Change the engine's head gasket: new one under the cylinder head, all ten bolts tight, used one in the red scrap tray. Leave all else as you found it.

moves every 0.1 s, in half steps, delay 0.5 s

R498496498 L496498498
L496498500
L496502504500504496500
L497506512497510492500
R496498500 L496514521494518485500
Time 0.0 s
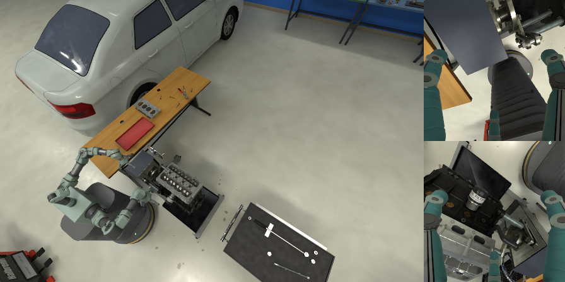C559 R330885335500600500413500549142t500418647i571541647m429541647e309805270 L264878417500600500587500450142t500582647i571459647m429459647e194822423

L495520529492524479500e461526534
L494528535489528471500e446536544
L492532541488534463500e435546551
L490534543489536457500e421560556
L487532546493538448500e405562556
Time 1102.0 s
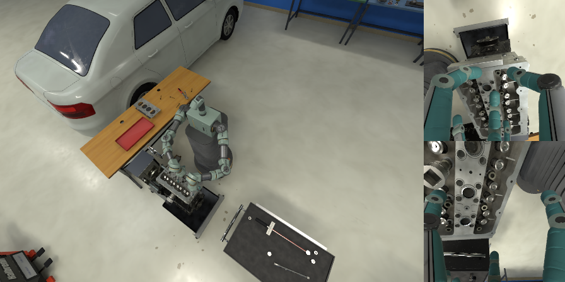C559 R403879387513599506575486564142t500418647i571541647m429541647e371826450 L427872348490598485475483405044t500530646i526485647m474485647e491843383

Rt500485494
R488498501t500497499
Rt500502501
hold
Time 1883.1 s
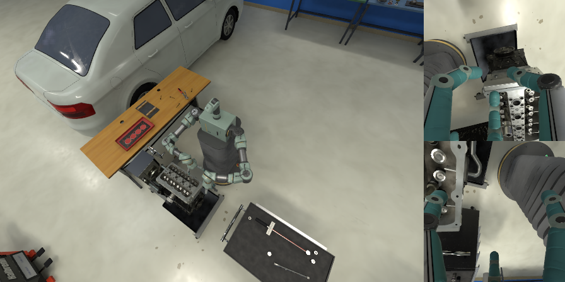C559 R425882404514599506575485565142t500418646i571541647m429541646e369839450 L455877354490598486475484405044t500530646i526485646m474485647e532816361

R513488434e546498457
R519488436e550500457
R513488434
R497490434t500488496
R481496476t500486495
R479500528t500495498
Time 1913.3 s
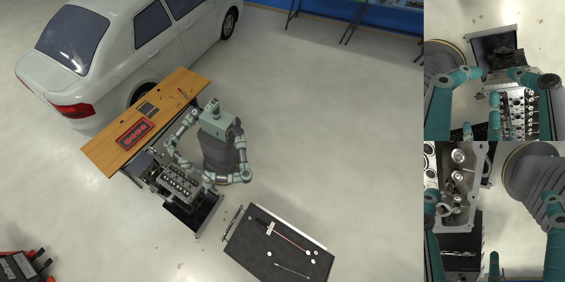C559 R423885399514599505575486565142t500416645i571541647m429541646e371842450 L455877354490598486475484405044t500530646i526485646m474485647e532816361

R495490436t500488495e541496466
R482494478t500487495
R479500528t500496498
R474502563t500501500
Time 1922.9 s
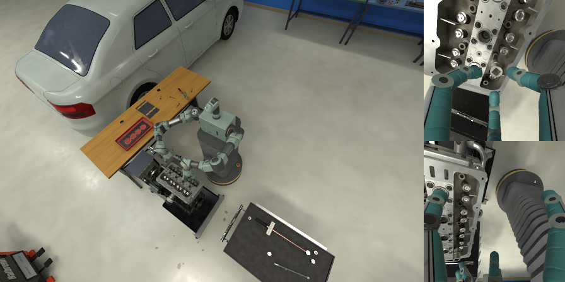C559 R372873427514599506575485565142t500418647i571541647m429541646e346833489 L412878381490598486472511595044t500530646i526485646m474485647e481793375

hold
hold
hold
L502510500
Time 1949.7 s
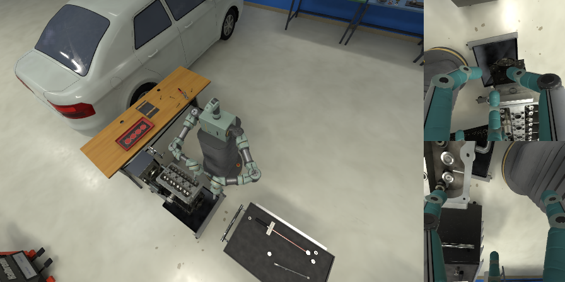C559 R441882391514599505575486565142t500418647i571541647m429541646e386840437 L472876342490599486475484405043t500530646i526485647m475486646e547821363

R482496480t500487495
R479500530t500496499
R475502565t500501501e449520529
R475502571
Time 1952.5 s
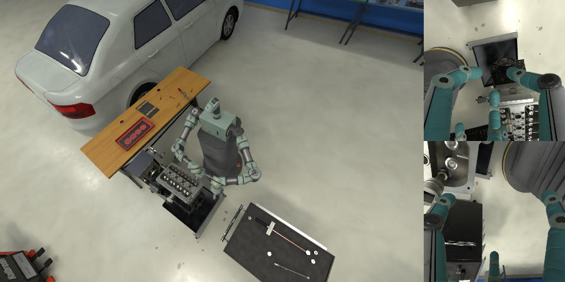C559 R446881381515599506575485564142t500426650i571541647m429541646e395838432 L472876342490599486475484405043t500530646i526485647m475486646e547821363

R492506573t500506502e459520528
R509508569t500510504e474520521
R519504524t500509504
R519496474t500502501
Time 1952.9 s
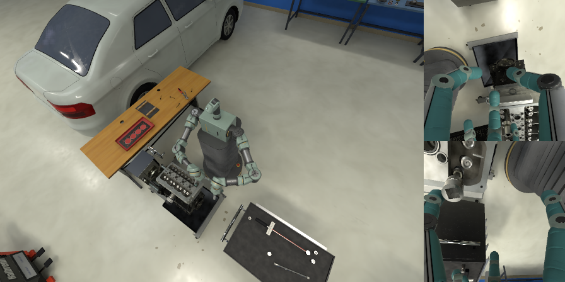C559 R442881380514599505575486565142t500413644i571541647m429541646e392838433 L472877342490599486475484405043t500530646i526485647m475486646e547821363

R520490440t500499500
R519490436
R509488435t500494498
R494490438t500488496
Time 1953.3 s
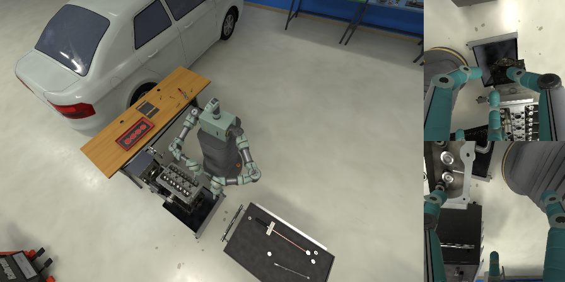C559 R441883391514599505575486565142t500419647i571541647m429541646e386841437 L472876342490599486475484405043t500530646i526485647m475486646e547821363

R482494480t500489496
R479498530t500497499
R475502565t500501500
R475504573
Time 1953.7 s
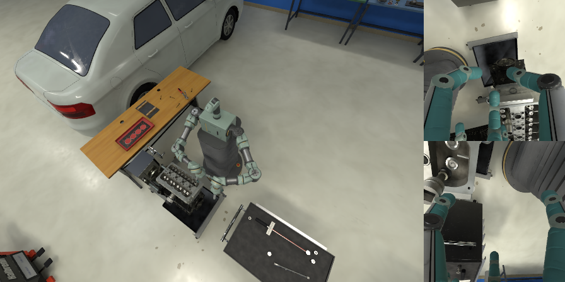C559 R446881381515599506575485564142t500426649i571541647m429541646e395839432 L472876342490599486475484405043t500530646i526485647m475486646e547821363

R490508573t500505502e459520528
R508510574t500510504
R516506553t500508503
Rt500502501
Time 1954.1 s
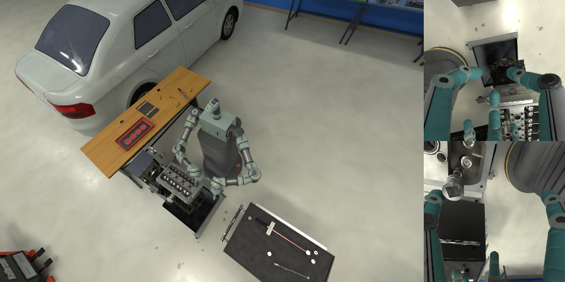C559 R442881379514599506575485564142t500415646i571541647m429541646e395838431 L472877342490599486475484405043t500530646i526485647m475486646e547821363

Rt500499500
hold
hold
hold
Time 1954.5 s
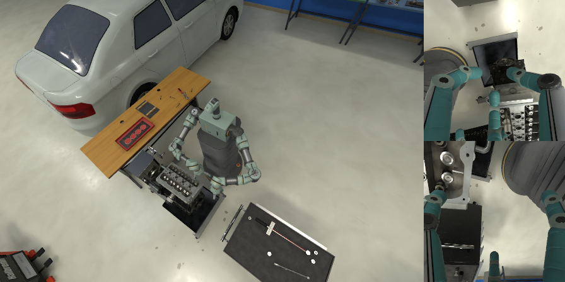C559 R441883391514599505575486565142t500418647i571541647m429541646e386841437 L472876342490599486475484405043t500530646i526485647m475486646e547821363

hold
R504494477
R507490451
R515488434
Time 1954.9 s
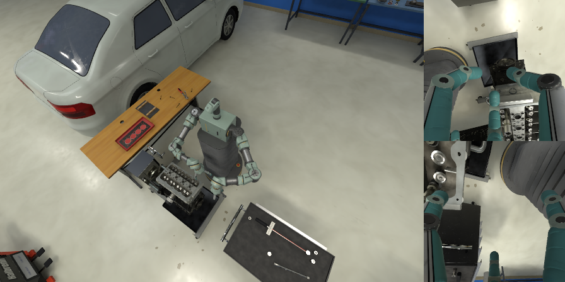C559 R442883393514599506575485565142t500419647i571541647m429541646e385841438 L472877342490599486475484405043t500530646i526485647m475486646e547821363

R519488436
R513488434t500495498
R495490436t500487495
R481496476t500486495
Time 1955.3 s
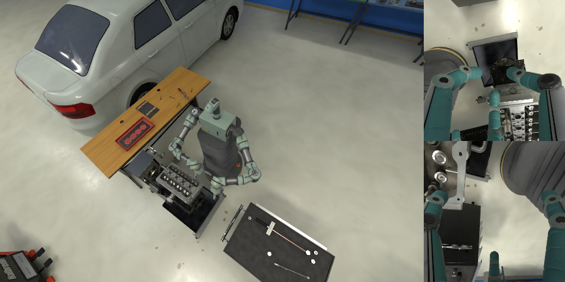C559 R442883391514599506575485565142t500419647i571541647m429541646e385841438 L472877342490599486475484405043t500530646i526485647m475486646e547821363

R477500529t500494498
R475502565t500501500e449520529
R476502575t500503501
R492506573
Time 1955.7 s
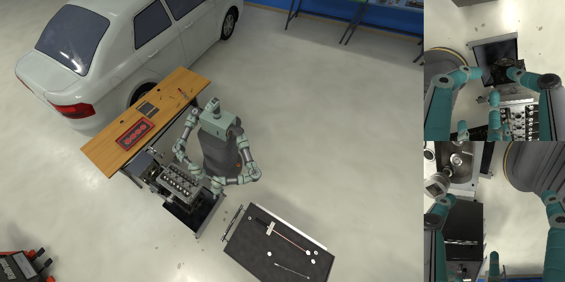C559 R445881380514599506575485564142t500425649i571541647m429541646e394838432 L472876343490598486475484405043t500530646i526485647m475486646e547821363

R509508567t500509504
R519504524t500507503
R519496474t500501501
R520490440t500499500
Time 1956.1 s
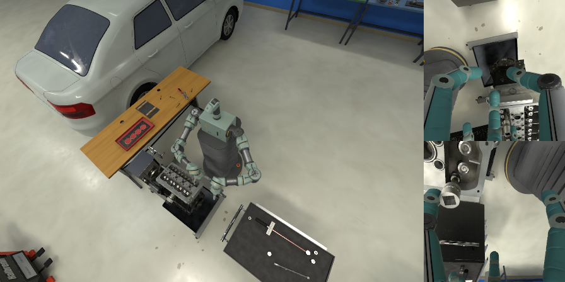C559 R441882382514599505575486565142t500411643i571541647m429541646e392838433 L472877342490599486475484405043t500530646i526485647m475486646e547821363

R519490436
R509488435t500495498
R494490438t500489496
R482496480t500488495
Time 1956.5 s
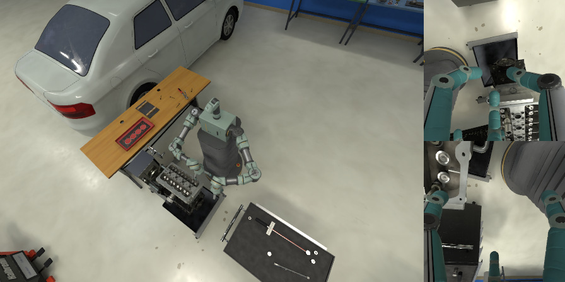C559 R442883391514599505575486565142t500420647i571541647m429541646e385841437 L472876342490599486475484405043t500530646i526485647m475486646e547821363

R479500530t500496498
R475502565t500501500e449522531
R475502571e447520534
R490506573e457520531
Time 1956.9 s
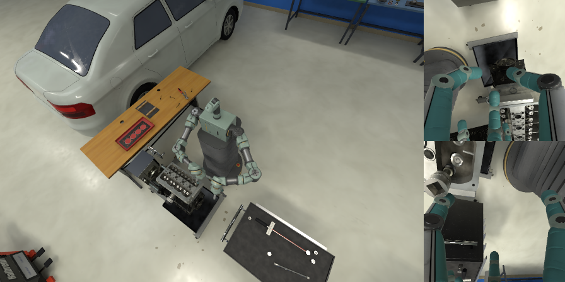C559 R445881378514599506575485564142t500420648i571541647m429541646e396838431 L472877342490599486475484405043t500530646i526485647m475486646e547821363

R509508567t500509504
R519502524t500507503
R517496472t500502501
R518492440t500499500
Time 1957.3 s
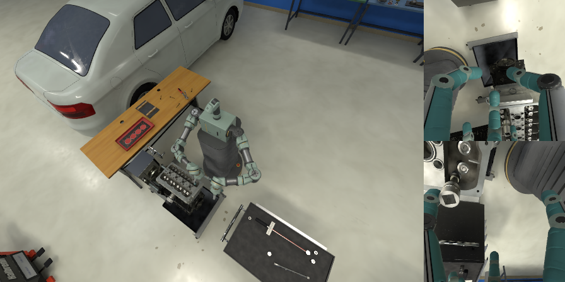C559 R440882383514599505575486565142t500411643i571541647m429541646e389840435 L472877342490599486475484405043t500530646i526485647m475486646e547821363

R519490436
R509488435t500494498
R493488436t500487495
R480496478t500487495
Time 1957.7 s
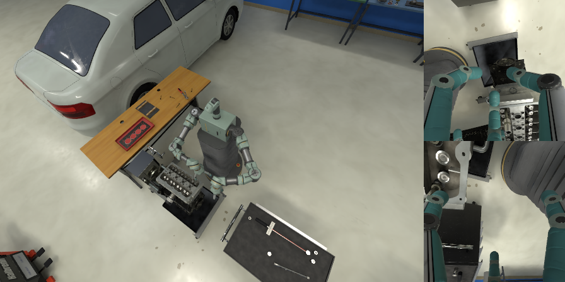C559 R442883390514599505575486565142t500420647i571541647m429541646e386841437 L472876343490599486475484405043t500530646i526485647m475486646e547821363

R479500530t500495498
R475504565t500501500
R475502573t500503501e447520534
R490506573
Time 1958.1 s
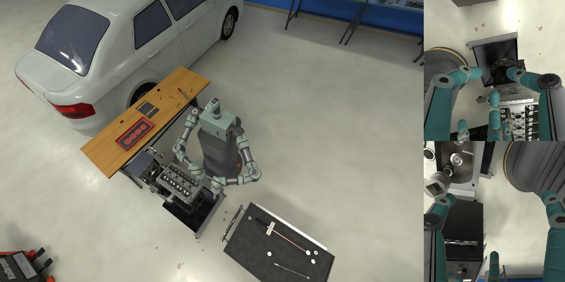C559 R445882378514599506575485564142t500420648i571541647m429541646e397838431 L473877342490599486475484405043t500530646i526485647m475486646e547821363

R509508567t500510504
R519502524t500508503
R519496474t500501501
R520490442
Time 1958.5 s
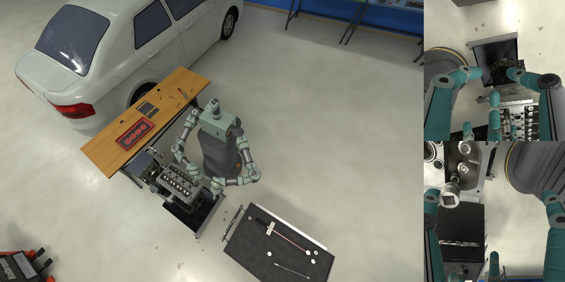C559 R440882383514599505575486565142t500410643i571541647m429541646e389839435 L472877342490599486475484405043t500530646i526485647m475486646e547821363

R519490436
R509488435t500495498
R494490438t500489496
R482496480t500488495
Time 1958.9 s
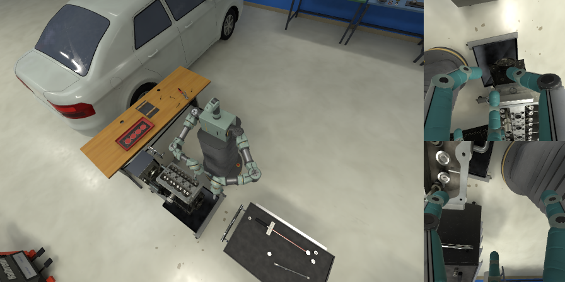C559 R441883390514599505575486565142t500420647i571541647m429541646e386841437 L472876342490599486475484405043t500530646i526485647m475486646e547821363

R479500530t500496498
R475502565t500501500
R475502571e447520534
R489506571
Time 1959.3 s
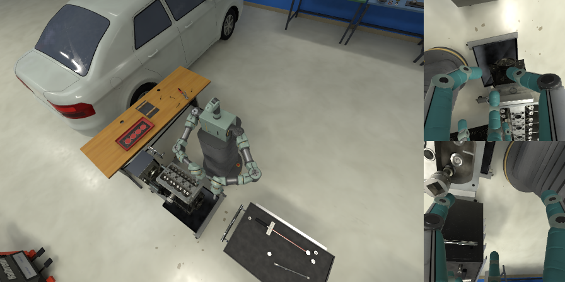C559 R445882378514599506575485564142t500420648i571541647m429541646e397838431 L472877342490599486475484405043t500530646i526485647m475486646e547821363

R509508567t500509504
R519502524t500507503
R517496474t500501501
R518492442
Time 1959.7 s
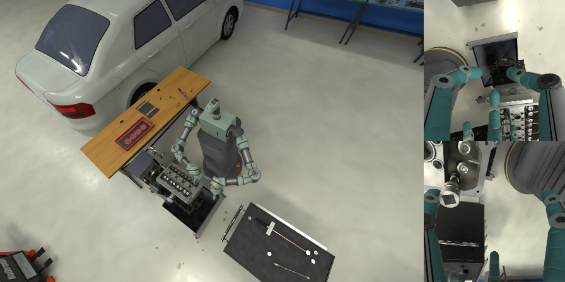C559 R441882382514599505575486565142t500411643i571541647m429541646e392839433 L472877342490599486475484405043t500530646i526485647m475486646e547821363

R519490436
R511488434t500494498
R495488436t500488495
R480494478t500487495
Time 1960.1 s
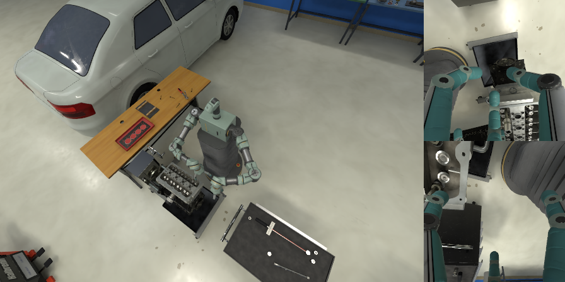C559 R442883390514599505575486565142t500420647i571541647m429541646e386842437 L472876342490599486475484405043t500530646i526485647m475486646e547821363

R477500529t500495498
R475502565t500501500e447520532
R475504573
R492506573t500506502
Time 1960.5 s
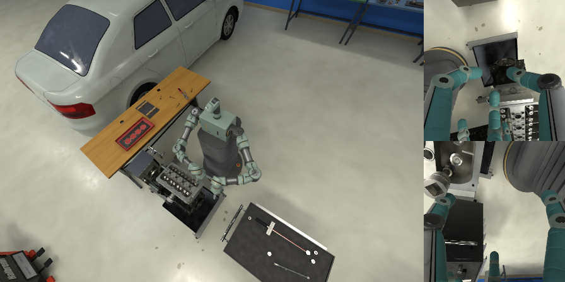C559 R445882378514599506575485564142t500420648i571541647m429541646e397839431 L472877342490599486475484405043t500530646i526485647m475486646e547821363

R507508572t500510504
R515506551t500507503
R507502527t500501501
hold
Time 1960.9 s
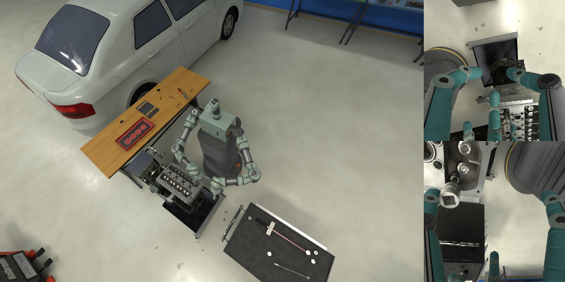C559 R441882382514599505575486565142t500410643i571541647m429541646e392839433 L472877342490599486475484405043t500530646i526485647m475486646e547821363

hold
R498498502
hold
hold
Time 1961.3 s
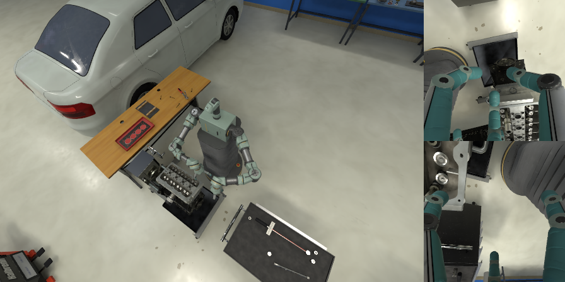C559 R441884393514599505575486565142t500420647i571541647m429541646e385842438 L472877342490599486475484405043t500530646i526485647m475486646e547821363

R507494475
R513490448
R519488432
R521490435
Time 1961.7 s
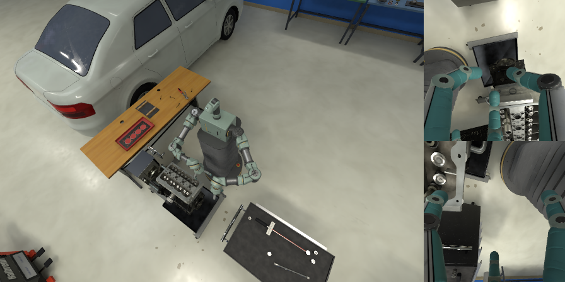C559 R441884393514599506575485564142t500418647i571541647m429541646e385842438 L472877342490599486475484405043t500530646i526485647m475486646e547821363

R511488434t500495498
R493490436t500489496e552496474
R480494480t500489496
R479500530t500497499
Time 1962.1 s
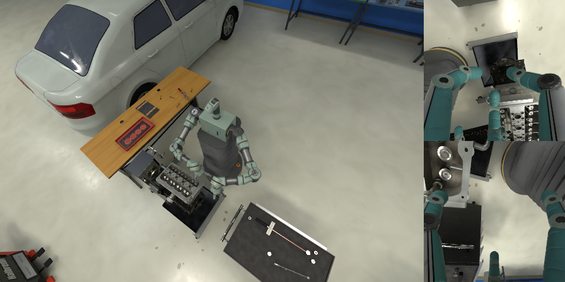C559 R442883387514599506575485564142t500419647i571541647m429541646e388841436 L472877342490599486475484405043t500530646i526485647m475486646e547821363

R477502565t500501500
R475502571
R490506573t500505502
R507508570t500510504
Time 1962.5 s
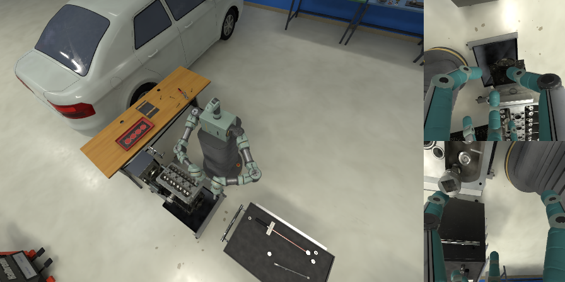C559 R444882376514599506575485564142t500418647i571541647m429541646e397839430 L472877342490599486475484405043t500530646i526485647m475486646e547821363

R521502526t500509504
R517496474t500502501
R520492440t500499500
R519492436
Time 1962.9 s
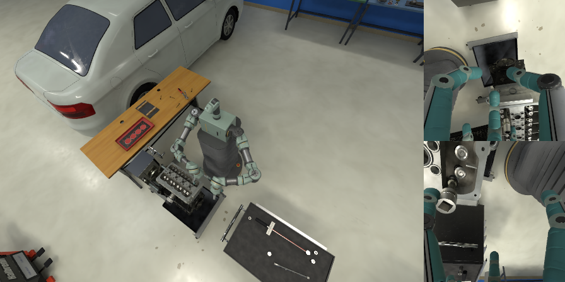C559 R440883384514599505575486565142t500411643i571541647m429541646e390841434 L472877342490599486475484405043t500530646i526485647m475486646e547821363

R511488434t500494498
R494488438t500488495e551492473
R480494480t500488495
R479500530t500496498
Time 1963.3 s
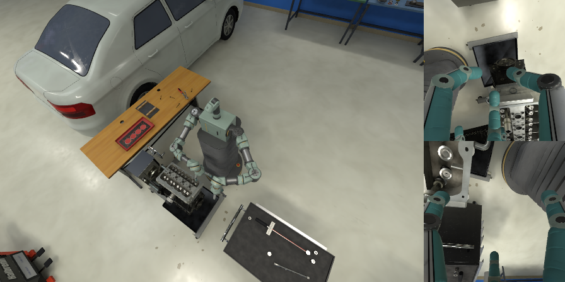C559 R443883387514599506575486565142t500421648i571541647m429541646e388841436 L472876342490599486475484405043t500530646i526485647m475486646e547821363

R475504565t500501501
R475502571
R490506573t500506503
R509508567t500511504
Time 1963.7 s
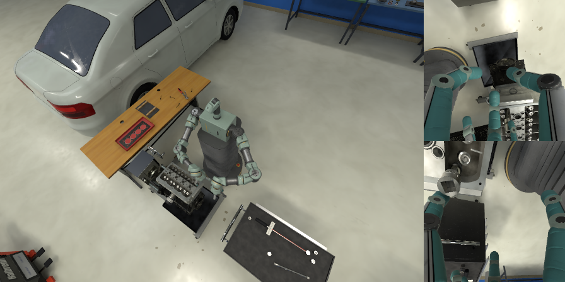C559 R444882376514599506575485564142t500418646i571541647m429541646e397839431 L472877342490599486475484405043t500530646i526485647m475486646e547821363

R521504524t500510504
R519496474t500502501
R520490442t500498500
R519490436e561494465
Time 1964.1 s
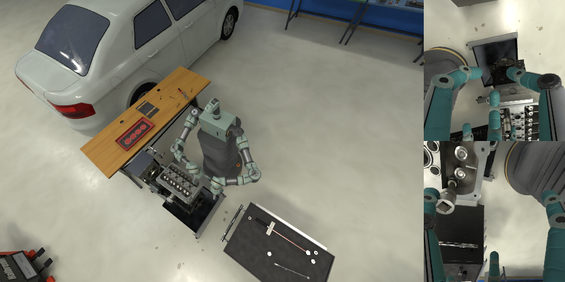C559 R439883385514599505575486565142t500410643i571541647m429541646e390841435 L472877342490599486475484405043t500530646i526485647m475486646e547821363

R509488435t500495498e561494467
R494490438t500490496
R480494480t500490495
R479500532t500497498
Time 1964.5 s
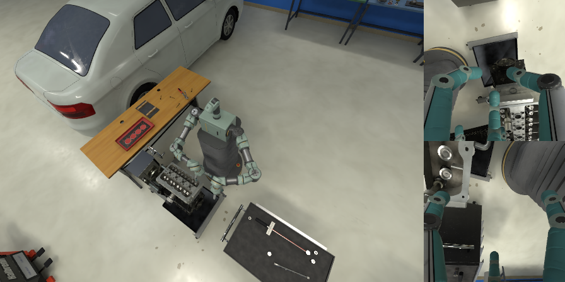C559 R443884387514599506575486565142t500420648i571541647m429541646e388842436 L472876342490599486475484405043t500530646i526485647m475486646e547821363

R475502565t500501500
R475504571
R489506571t500506503
R509508567t500510505
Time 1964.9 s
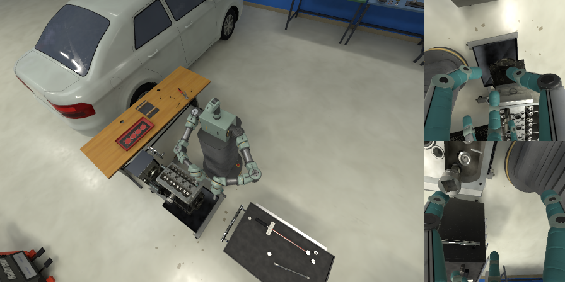C559 R444882376514599507575485564142t500417646i571541647m429541646e398840430 L472877342490599486475484404043t500530646i526485647m475486646e547821363

R521502526t500508504
R517496474t500501501
R520492442t500499499
R519490436t500498499e561494465
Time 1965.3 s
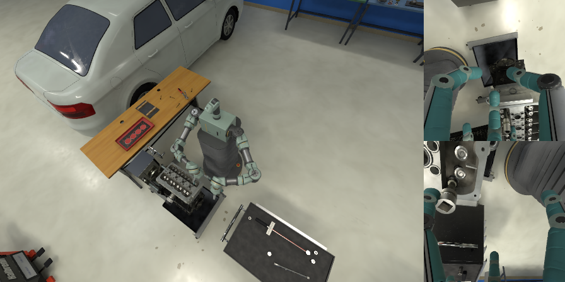C559 R439883386514599505575486565142t500413644i571541647m429541646e388841436 L472877342490599486475484405043t500530646i526485647m475486646e547821363

R509488435e561494467
R494490438t500488496
R480496480t500488495
R479500530t500496498
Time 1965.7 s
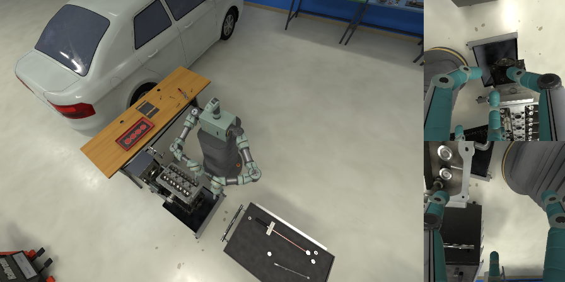C559 R442884387514599506575485565142t500420648i571541647m429541646e388842436 L472876342490599486475484405043t500530646i526485647m475486646e547821363

R474502563t500501500
R475502571
R490506573t500506503
R509508569t500510505
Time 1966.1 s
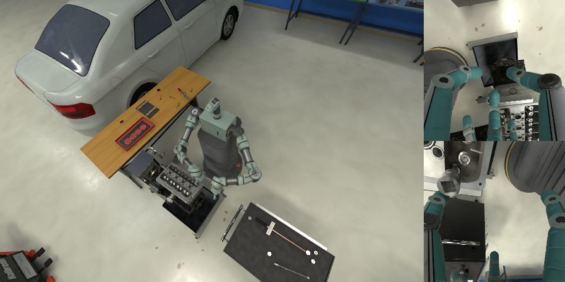C559 R444883376514599507575485564142t500418647i571541647m429541646e398840431 L472877342490599486475484405043t500530646i526485647m475486646e547821363

R521502526t500510504
R517496474t500502501
R520490440t500499499e557496466
R519490436
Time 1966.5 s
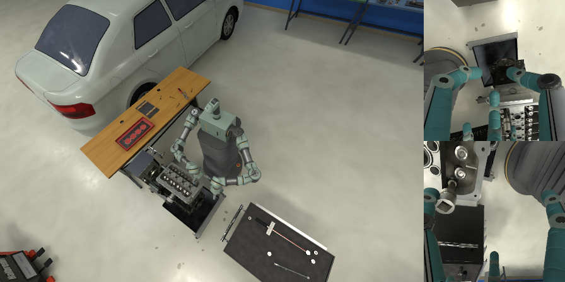C559 R439883384514599505575486565142t500410643i571541647m429541646e390841435 L472877342490599486475484405043t500530646i526485647m475486646e547821363

R511490436t500495498
R494490438t500488496
R480496480t500489496
R479500530t500497499
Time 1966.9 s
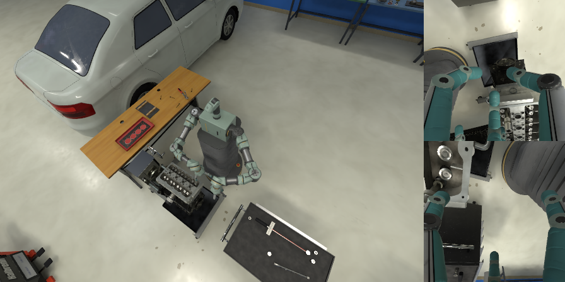C559 R442884387514599506575486565142t500420648i571541647m429541646e388842436 L472876342490599486475484405043t500530646i526485647m475486646e547821363

R475502565t500501500
R475502571t500502501
R489506571t500506502
R507508572t500510504
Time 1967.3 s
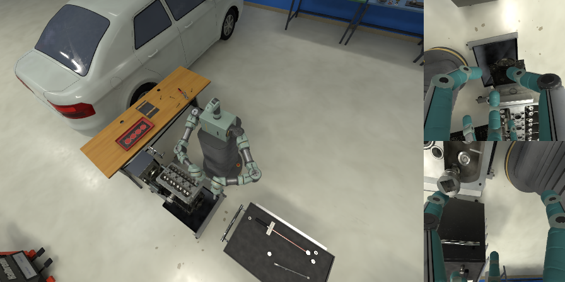C559 R444883376514599507575485564142t500417646i571541647m429541646e398840430 L472877342490599486475484404043t500530646i526485647m475486646e547821363

R516506553t500509504e485514514
Rt500502501e497512506
R501500508t500499500
hold
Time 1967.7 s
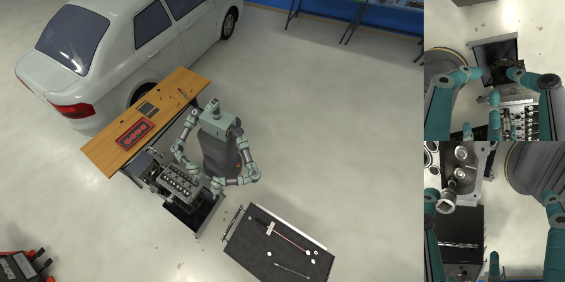C559 R440883385514599505575486565142t500411643i571541647m429541646e390841435 L472877342490599486475484405043t500530646i526485647m475486646e547821363

hold
hold
Rt500499500
R503494490
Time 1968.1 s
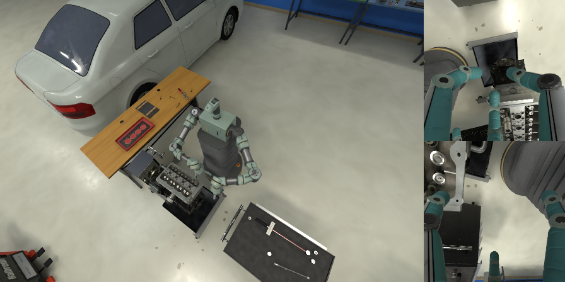C559 R442885393514599505575486565142t500420647i571541647m429541646e385843438 L472877342490599486475484405043t500530646i526485647m475486646e547821363

R508492461
R514490440
R521490435
R518488438t500499499
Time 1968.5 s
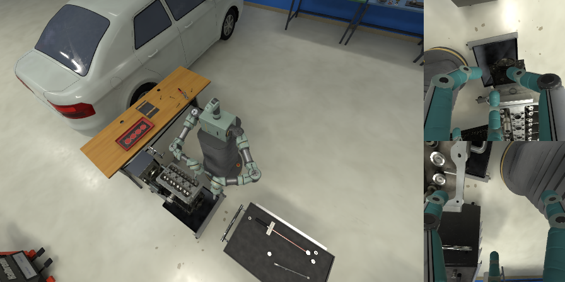C559 R441885392514599506575485564142t500419647i571541647m429541646e385843438 L472877342490599486475484405043t500530646i526485647m475486646e547821363

R505486429t500490496
R487492453t500487495
R479498506t500491496
R475502553t500499499
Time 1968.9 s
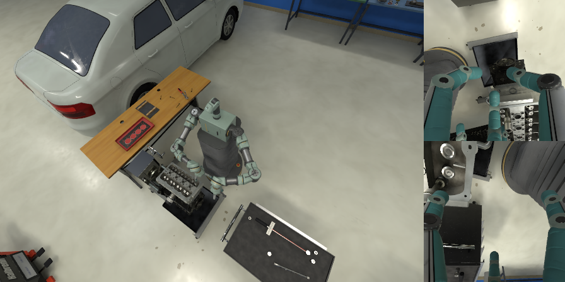C559 R443884385515599507576484563142t500427650i571541647m429541646e391842434 L472876342490599486475484405043t500530646i526485647m475486646e547821363

R473502571t500502501e445518532
R481504570e453520531
R500508574t500509504e463522528
R515506549t500510504
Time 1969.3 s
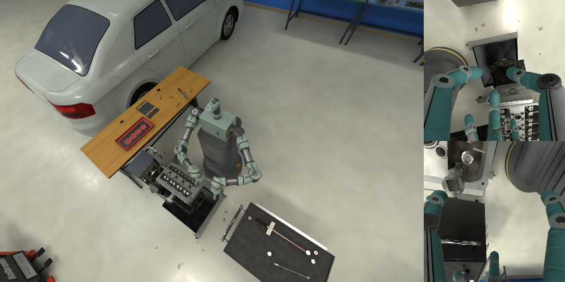C559 R444883376514599507575485564142t500416646i571541647m429541646e397840431 L472877341490599486475484404043t500530646i526485647m475486646e547821363

R520500498
R519494454t500500501
R522490437t500498500
R516490438t500498499
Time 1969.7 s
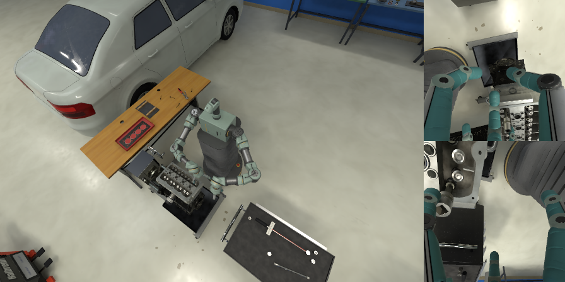C559 R440884388514599505575486565142t500415645i571541647m429541646e387843437 L472877342490599486475484405043t500530646i526485647m475486646e547821363

R503488431t500491496
R487492455t500489495
R481498506t500493497
R477500551t500499500
